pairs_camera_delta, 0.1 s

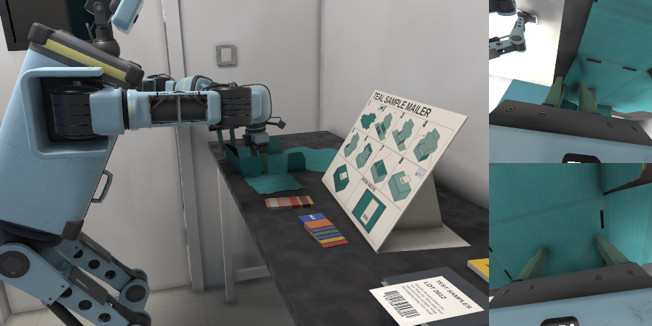R 51 10 1269, 10 94 31, 28 27 -92, 93. L -58 -55 1358, 17 97 -19, 96 -13 23, 30. Base. Camera 1235, -5 -95 -30

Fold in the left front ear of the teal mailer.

R: position x=+0 y=+9 z=+3 rotation rx=-0.9 ry=+0.6 rz=-0.1 grip=+1 | L: position x=+0 y=+0 z=+1 rotation rx=-0.3 ry=+0.2 rz=+0.4 grip=+4 | base forward=+0 left=+0 turn_left=+0.0
